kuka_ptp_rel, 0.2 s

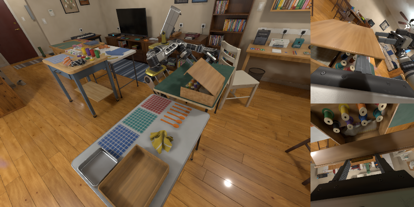R joints 105 50 -79 132 -118 90 77, 455 -149 274, 79 5 -62, -6 100 0, 74. L joints 70 38 -65 85 142 -55 -37, 497 10 218, -5 -98 -18, -85 -5 52, 0. Torso joints 293. Base. Camera 899 -1179 728, -52 57 -63, 78 63 -7

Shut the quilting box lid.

R: PTP_REL {A1 0.46, A2 -0.87, A3 0.71, A4 -2.42, A5 4.47, A6 1.06, A7 -1.84}
L: PTP_REL {A1 0.01, A2 -0.06, A3 0.00, A4 -0.10, A5 0.00, A6 -0.03, A7 -0.02}
L: GRIP(1.3)
